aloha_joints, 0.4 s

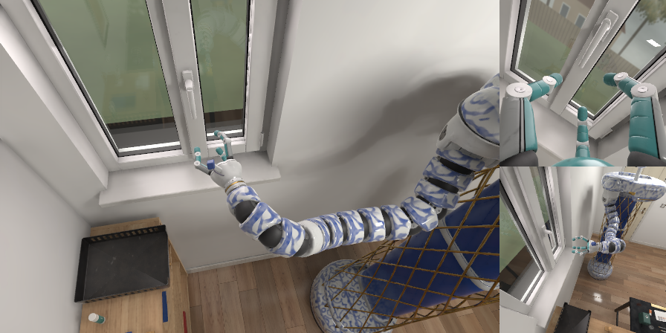R joints -49 19 28 16 -57 -31 142, 865 -343 1636, 27 -96 -2, -96 -27 1, 71, tips 0 -43 147, 38 22 147, -38 21 147. Torso joints 895. Camera 891 203 2325, -15 -54 -83, -98 20 4
[-0.853, 0.331, 0.495, 0.275, -0.991, -0.548, 2.474, 0.50, 0.000, -0.043, 0.147, 0.038, 0.022, 0.147, -0.038, 0.021, 0.147, 0.895]

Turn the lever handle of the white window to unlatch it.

[-0.853, 0.331, 0.494, 0.272, -1.017, -0.545, 2.498, 0.50, 0.000, -0.044, 0.147, 0.038, 0.021, 0.147, -0.038, 0.021, 0.147, 0.895]
